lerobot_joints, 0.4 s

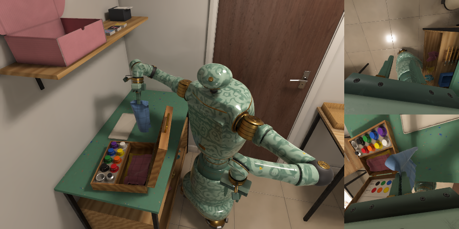R joints 116 83 -68 125 -111 126 48, 385 -340 1085, 19 21 -96, -68 -68 -28, 4. L joints 120 90 -99 136 137 -119 107, 344 369 947, 0 0 -100, 37 -93 0, 41. Torso joints 239. Base. Camera 819 608 1750, -47 -65 -60, -80 60 -2
{"right_j1.pos": 115.6, "right_j2.pos": 83.2, "right_j3.pos": -67.8, "right_j4.pos": 124.6, "right_j5.pos": -111.4, "right_j6.pos": 126.2, "right_j7.pos": 47.9, "right_grip.pos": 3, "left_j1.pos": 119.8, "left_j2.pos": 90.4, "left_j3.pos": -98.6, "left_j4.pos": 135.6, "left_j5.pos": 136.6, "left_j6.pos": -118.6, "left_j7.pos": 107.1, "left_grip.pos": 38, "t1.pos": 239.2, "forward.pos": 0.0, "left.pos": 0.0, "turn_left.pos": 0.0}

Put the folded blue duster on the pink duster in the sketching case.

{"right_j1.pos": 114.4, "right_j2.pos": 78.5, "right_j3.pos": -67.8, "right_j4.pos": 122.9, "right_j5.pos": -111.3, "right_j6.pos": 124.1, "right_j7.pos": 49.9, "right_grip.pos": 0, "left_j1.pos": 119.9, "left_j2.pos": 90.4, "left_j3.pos": -98.6, "left_j4.pos": 135.6, "left_j5.pos": 136.6, "left_j6.pos": -118.6, "left_j7.pos": 107.1, "left_grip.pos": 38, "t1.pos": 239.2, "forward.pos": 0.1, "left.pos": 0.0, "turn_left.pos": 0.0}
